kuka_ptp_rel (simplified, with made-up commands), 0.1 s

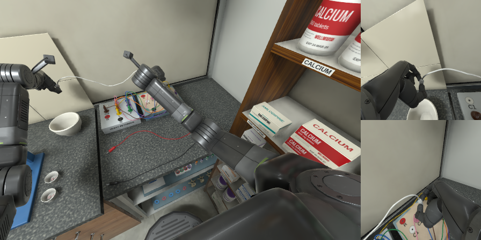R joints 54 2 -32 73 -19 -81 99, 702 -119 193, 64 21 -74, 46 -87 15, 2, tips 18 34 106, 19 58 108, 6 45 63, -10 43 57, -22 42 51. L joints 63 18 -20 60 15 -66 37, 739 282 213, 34 -17 -93, -88 -41 -24, 2, tips 18 -34 106, 19 -57 108, 6 -45 63, -11 -43 56, -22 -42 51. Torso joints 381. Base. Camera 68 -28 572, 62 -25 -74, -37 -93 0

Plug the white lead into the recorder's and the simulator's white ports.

R: PTP_REL {A1 0.96, A2 -1.24, A3 -0.23, A4 -2.71, A5 0.01, A6 0.27, A7 2.36}
R: GRIP(0.0)
L: PTP_REL {A1 0.88, A2 -1.63, A3 0.70, A4 -3.14, A5 -0.28, A6 2.05, A7 1.98}
L: GRIP(0.0)
